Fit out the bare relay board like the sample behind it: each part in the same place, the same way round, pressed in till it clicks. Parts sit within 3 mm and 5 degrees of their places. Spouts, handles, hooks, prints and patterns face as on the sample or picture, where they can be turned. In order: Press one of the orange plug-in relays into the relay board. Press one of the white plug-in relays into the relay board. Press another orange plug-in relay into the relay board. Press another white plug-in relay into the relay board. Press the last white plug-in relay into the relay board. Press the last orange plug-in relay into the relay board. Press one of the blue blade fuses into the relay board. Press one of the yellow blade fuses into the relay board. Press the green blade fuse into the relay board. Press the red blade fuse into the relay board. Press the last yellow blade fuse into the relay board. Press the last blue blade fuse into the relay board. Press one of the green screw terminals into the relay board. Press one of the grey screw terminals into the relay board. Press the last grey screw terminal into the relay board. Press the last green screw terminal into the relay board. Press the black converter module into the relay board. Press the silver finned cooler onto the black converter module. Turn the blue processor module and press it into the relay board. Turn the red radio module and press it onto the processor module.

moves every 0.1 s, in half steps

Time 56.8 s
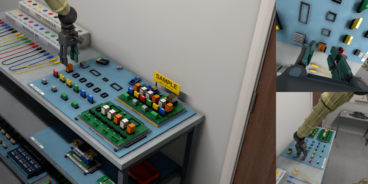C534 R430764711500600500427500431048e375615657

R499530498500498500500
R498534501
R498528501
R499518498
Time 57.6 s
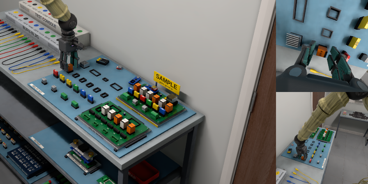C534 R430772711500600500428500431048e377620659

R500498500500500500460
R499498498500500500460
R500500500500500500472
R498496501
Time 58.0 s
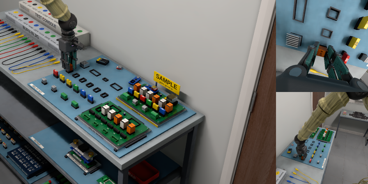C534 R430772711500600500428500431027e377620659

R498478501
R499458498
R502438495
R507432485
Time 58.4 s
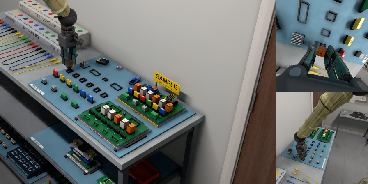C534 R430764710500600500428500431027e375615657

R519444464
R532466438
R541486418
R549496409
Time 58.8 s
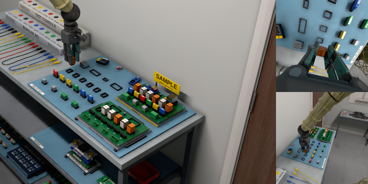C534 R436756699500600500428500431027e378607648

R549500405
R549500405
R548500405
R549500405e549484445
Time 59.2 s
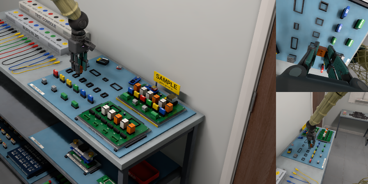C534 R447756678500600500428500431027e388602637

R548500405e549486441
R548500405498502501500
R548498405
R549498405
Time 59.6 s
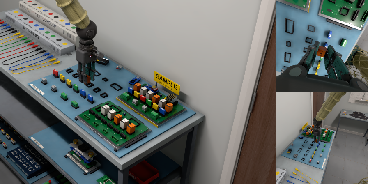C534 R457756660500600500428500431027e399600624

R549498405
R548500407
R545504410
R540508419
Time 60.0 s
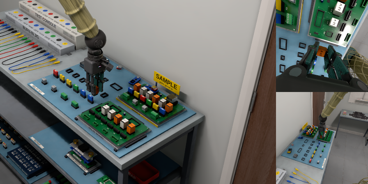C534 R469756638500600500427500431027e408599612

R530516441
R519524462
R509524484
R502518495
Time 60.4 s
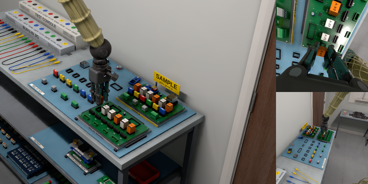C534 R474761629500600500427500431027e414602607

R498512501
hold
hold
R500500500
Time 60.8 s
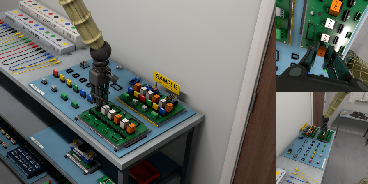C534 R474763628500600500427500431027e414603607

hold
hold
hold
R499510503
R499522503
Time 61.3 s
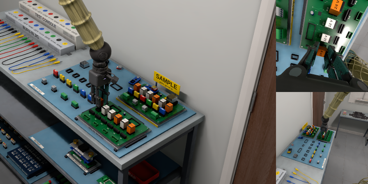C534 R474764629500600500427500431027e415604607

R499522504
R499512504
R497508503
R496508499
